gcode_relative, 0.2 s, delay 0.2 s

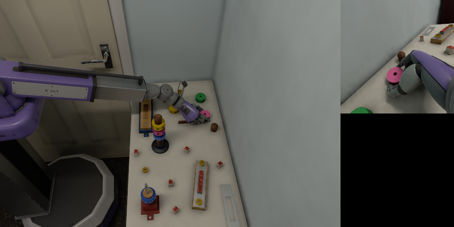R 857 0 21, 73 20 -65, 26 -97 0, 33, tips 15 10 122, 15 79 123, 6 36 87, -9 31 78, -18 32 70. Base. Camera 590 -755 982, 8 63 -77, 99 -15 -2

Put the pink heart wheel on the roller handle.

G91 G1 X0.0 Y0.0 Z0.0 A0.0 B0.0 C0.0 S30.9
M100 (thumb) -0.1 -5.9 -0.5
M100 (index) 0.0 -5.4 0.1
M100 (middle) 0.0 -0.5 -1.0
M100 (ring) 0.0 -0.5 -1.3
